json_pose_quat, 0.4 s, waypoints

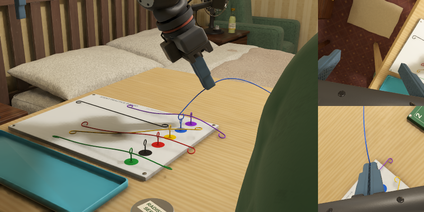R 820 12 100, 33 -36 -88, -74 -67 0, 1. L 782 494 214, 0 0 -100, 0 -100 0, 110. Camera 108 -215 329, 85 39 -35, 42 -91 0
{"right": {"position": [0.820, 0.012, 0.100], "rotation": [0.101, 0.886, -0.392, 0.228], "gripper": 0.001}, "left": {"position": [0.782, 0.494, 0.214], "rotation": [0.000, 1.000, 0.000, -0.001], "gripper": 0.110}}

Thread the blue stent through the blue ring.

{"right": {"position": [0.842, 0.029, 0.089], "rotation": [0.060, 0.941, -0.227, 0.245], "gripper": 0.005}, "left": {"position": [0.781, 0.494, 0.214], "rotation": [0.000, 1.000, 0.000, 0.000]}}
